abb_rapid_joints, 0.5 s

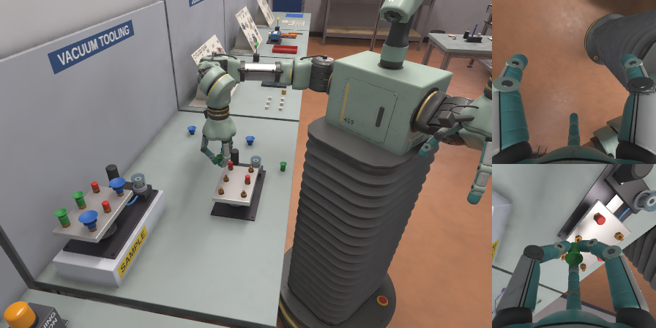R joints 91 44 -79 108 -130 125 62, 471 -217 161, 0 0 -100, -74 67 0, 12, tips 0 -14 145, 12 7 145, -13 7 146. L joints 134 69 -86 127 -110 152 -85, 268 326 346, 0 0 -100, 0 -100 0, 142, tips 0 82 147, 71 -41 147, -71 -41 147. Torso joints 371. Base. Camera 904 443 700, -51 -64 -57, -78 62 1
T_ROB_R: MoveAbsJ [91.1,44.4,-79.5,108.4,-129.8,125.1,62.5], vmax, fine, tool0;
T_ROB_R: g_MoveTo 12.3;
T_ROB_R: Set_thumb [0.0,-14.0,145.5];
T_ROB_R: Set_index [12.4,7.0,145.4];
T_ROB_R: Set_middle [-12.6,6.8,145.6];
T_ROB_L: MoveAbsJ [134.4,68.5,-85.5,126.7,-110.0,151.8,-84.7], vmax, fine, tool0;
T_ROB_L: g_MoveTo 142.1;
T_ROB_L: Set_thumb [0.0,82.0,146.6];
T_ROB_L: Set_index [71.1,-41.1,146.5];
T_ROB_L: Set_middle [-71.1,-41.0,146.5];
Set_torso [371.2];
Set_base [0.0,0.0,0.0];

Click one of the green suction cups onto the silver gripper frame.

T_ROB_R: MoveAbsJ [89.1,42.7,-78.5,110.2,-130.9,125.3,69.3], vmax, fine, tool0;
T_ROB_R: g_MoveTo 0.0;
T_ROB_R: Set_thumb [0.0,-2.7,139.7];
T_ROB_R: Set_index [-2.2,-1.4,136.8];
T_ROB_R: Set_middle [2.1,-1.3,136.9];
